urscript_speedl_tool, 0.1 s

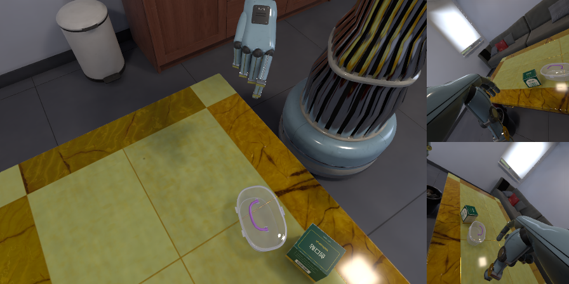R 93 470 482, -2 100 4, -14 4 -99, 46, tips 16 40 129, 16 135 127, 7 69 82, -10 63 71, -21 61 63. L 449 449 384, 0 100 0, 23 0 97, 108, tips 16 -23 126, 25 -155 127, 7 -155 127, -11 -156 122, -28 -156 103. Camera 752, -1 84 55, 100 2 0

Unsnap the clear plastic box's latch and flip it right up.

speedl(in_tool([0.103, 0.193, 0.046, 0.19, -0.10, -0.45]), a=5) # right
rq_move(166) # right
set_thumb([0.000, 0.000, 0.000]) # right
set_index([0.000, -0.042, 0.000]) # right
set_middle([0.000, 0.000, 0.000]) # right
set_ring([0.000, 0.000, 0.000]) # right
set_little([0.000, 0.000, 0.000]) # right
speedl(in_tool([0.000, 0.000, 0.000, 0.00, 0.00, 0.00]), a=5) # left
rq_move(0) # left
set_thumb([0.000, 0.000, 0.000]) # left
set_index([0.000, 0.000, 0.000]) # left
set_middle([0.000, 0.000, 0.000]) # left
set_ring([0.000, 0.000, 0.000]) # left
set_little([0.000, 0.000, 0.000]) # left
